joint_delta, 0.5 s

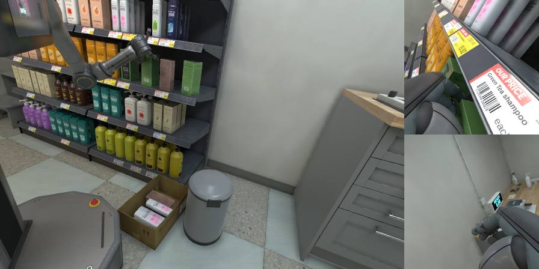R joints 100 13 87 19 -111 86, 712 10 1508, 46 72 -52, 86 -50 8, 114, tips 18 -13 147, 25 124 148, 5 125 149, -15 125 145, -33 123 122. L joints 10 31 123 -44 -113 133, 518 615 921, 68 62 -39, 68 -74 1, 63, tips 18 0 148, 18 -111 150, 8 -52 88, -12 -48 78, -26 -47 70. Torso joints 655. Camera 303 -643 1045, 42 80 -44, 91 -40 13

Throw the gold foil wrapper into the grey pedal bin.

L440391602356559445505t500503500i500496500m500500500r500500499l500500500
